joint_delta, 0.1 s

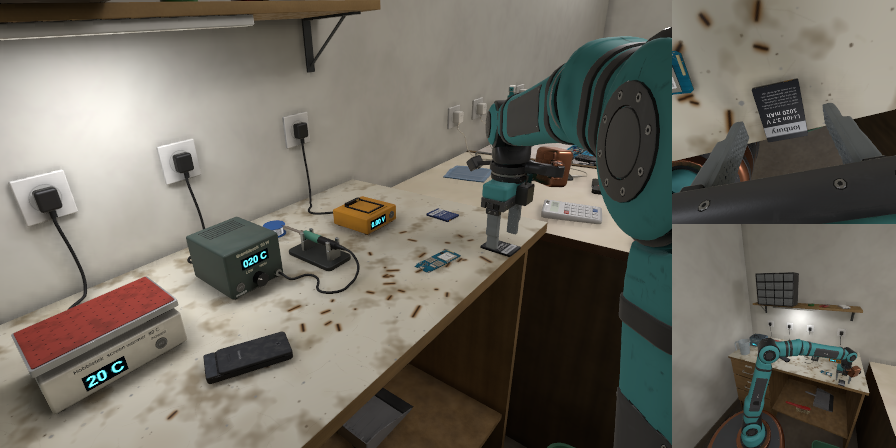R joints 10 10 95 0 74 127, 742 -125 31, 0 0 -100, 68 -74 0, 74. Camera -16 194 424, 91 2 -41, -1 -100 -8

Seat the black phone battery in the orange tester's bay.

R498500501500499502500
